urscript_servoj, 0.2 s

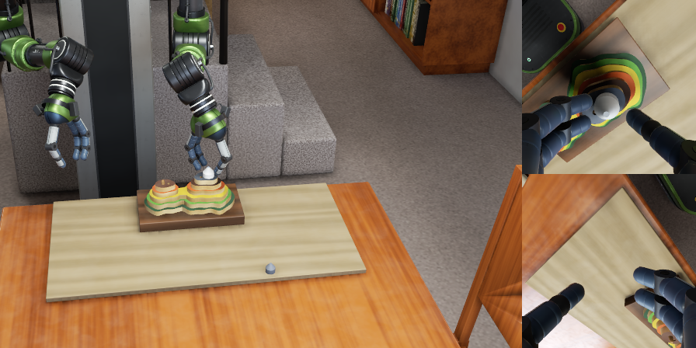R joints -33 -17 125 -42 -77 -108, 419 -98 167, 28 10 -95, -79 59 -17, 47, tips 0 -32 145, 12 32 147, -12 32 147. L joints -9 -6 115 -32 -85 -131, 457 222 144, -3 1 -100, 71 71 -1, 33, tips 0 25 145, 12 -24 146, -12 -24 146. Torso joints 686. Camera 1977 28 1096, -83 17 -54, 18 98 4
servoj([-0.5738, -0.3031, 2.1885, -0.7267, -1.3404, -1.8842]) # right
rq_move(160) # right
set_thumb([0.000, -0.032, 0.145]) # right
set_index([0.012, 0.032, 0.147]) # right
set_middle([-0.012, 0.032, 0.147]) # right
servoj([-0.1565, -0.0999, 2.0092, -0.5563, -1.4891, -2.2876]) # left
rq_move(189) # left
set_thumb([0.000, 0.025, 0.145]) # left
set_index([0.012, -0.024, 0.146]) # left
set_middle([-0.012, -0.024, 0.146]) # left
set_torso([0.686])

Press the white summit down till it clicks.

set_thumb([0.000, -0.033, 0.145]) # right
set_middle([-0.012, 0.032, 0.146]) # right
servoj([-0.1885, -0.1340, 2.0844, -0.5593, -1.5177, -2.2658]) # left
set_index([0.012, -0.025, 0.146]) # left
set_middle([-0.012, -0.025, 0.147]) # left
